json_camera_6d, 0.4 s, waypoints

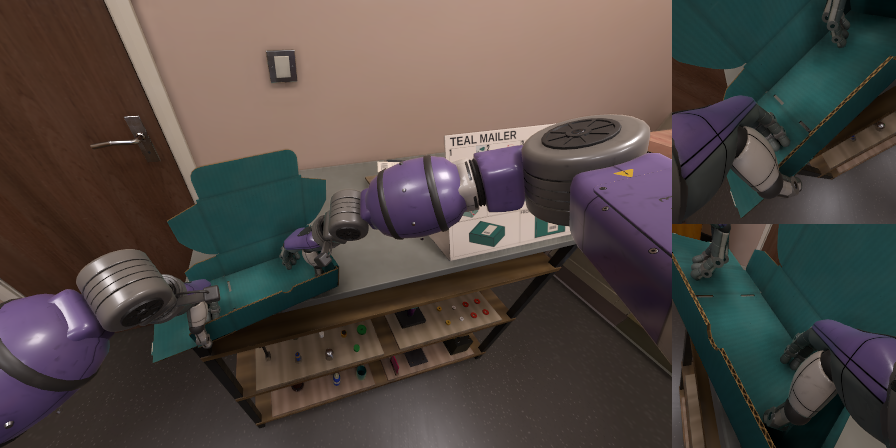R -76 108 581, 0 76 65, -86 -33 39, 63, tips 14 7 124, 22 86 125, 4 85 125, -13 86 122. L -238 196 469, 6 88 48, 26 45 -86, 43, tips 15 -16 124, 21 -73 125, 4 -76 124, -12 -78 122. Base. Head -14 40. Camera 1313, 0 -77 -64
{"right": {"position": [-0.076, 0.108, 0.581], "rotation": [-0.509, 0.556, -0.657, -0.861, -0.331, 0.386], "gripper": 0.063, "thumb": [0.014, 0.007, 0.124], "index": [0.022, 0.086, 0.125], "middle": [0.004, 0.085, 0.125], "ring": [-0.013, 0.086, 0.122]}, "left": {"position": [-0.238, 0.196, 0.469], "rotation": [0.964, -0.177, 0.197, 0.257, 0.446, -0.857], "gripper": 0.043, "thumb": [0.015, -0.016, 0.124], "index": [0.021, -0.073, 0.125], "middle": [0.004, -0.076, 0.124], "ring": [-0.012, -0.078, 0.122]}, "base": [0.000, 0.000, 0.000], "head": [-0.250, 0.698]}

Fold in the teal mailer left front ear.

{"right": {"position": [-0.074, 0.117, 0.589], "rotation": [-0.497, 0.557, -0.665, -0.867, -0.326, 0.376], "gripper": 0.061, "thumb": [0.016, 0.010, 0.125], "index": [0.021, 0.085, 0.125], "middle": [0.004, 0.086, 0.126], "ring": [-0.013, 0.085, 0.122]}, "left": {"position": [-0.249, 0.162, 0.493], "rotation": [0.989, -0.097, 0.110, 0.146, 0.560, -0.816], "gripper": 0.048, "thumb": [0.015, -0.016, 0.124], "index": [0.021, -0.081, 0.126], "middle": [0.004, -0.078, 0.125], "ring": [-0.012, -0.078, 0.122]}, "base": [0.000, 0.000, 0.000], "head": [-0.250, 0.698]}
